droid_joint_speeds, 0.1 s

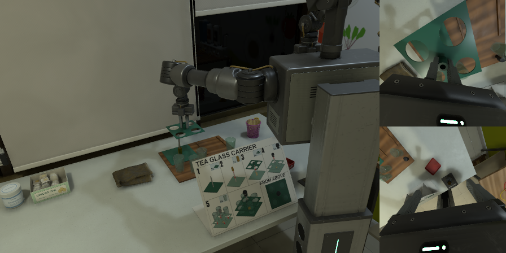R joints 151 7 -123 122 -38 40 -154, 381 -71 491, 0 0 -100, 0 -100 0, 110. L joints 91 49 -112 70 -70 8 -87, 564 489 186, 0 0 -100, -33 -94 0, 21. Torso joints 820. Base. Camera -916 509 913, 90 -3 -44, -7 -100 -7

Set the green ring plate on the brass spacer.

[-0.01, 0.01, -0.02, -0.01, 0.00, 0.00, -0.03, 0.00, -0.10, 0.09, -0.05, -0.16, 0.11, 0.04, -0.22, 1.00, 0.000, 0.000, 0.000, 0.00]
